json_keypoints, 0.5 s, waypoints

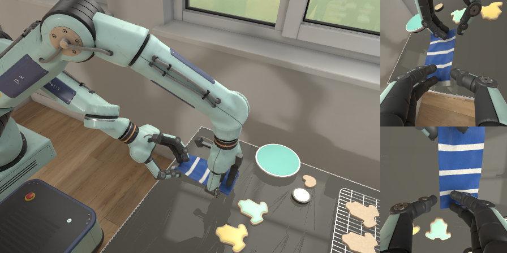R 316 -795 790, 1 0 -100, 100 -7 1, 28, tips 0 -26 176, 15 24 178, -15 24 178. L 318 -649 792, 34 -62 -71, -94 -20 -29, 28, tips 0 26 177, 15 -24 178, -15 -24 178. Camera -182 -967 1475, 66 36 -66, 49 -87 0
{"right": {"points": [314.4, -795.2, 909.7, 291.7, -793.5, 789.5, 339.4, -796.8, 790.0], "thumb": [0.0, -26.1, 176.5], "index": [15.2, 24.3, 178.3], "middle": [-15.2, 24.0, 178.0]}, "left": {"points": [276.9, -574.8, 877.2, 295.6, -653.7, 785.5, 340.8, -644.3, 799.3], "thumb": [0.0, 26.4, 176.5], "index": [15.2, -24.5, 177.8], "middle": [-15.2, -24.1, 177.8]}}

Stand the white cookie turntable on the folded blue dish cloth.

{"right": {"points": [297.7, -794.6, 908.0, 275.2, -793.0, 787.9, 322.2, -796.2, 788.2], "thumb": [0.0, -25.1, 176.5], "index": [15.2, 24.7, 178.3], "middle": [-15.2, 25.0, 178.0]}, "left": {"points": [274.2, -572.0, 878.8, 279.3, -651.1, 785.6, 325.4, -645.3, 795.3], "thumb": [0.0, 25.4, 176.4], "index": [15.2, -24.7, 177.7], "middle": [-15.2, -24.4, 177.6]}}
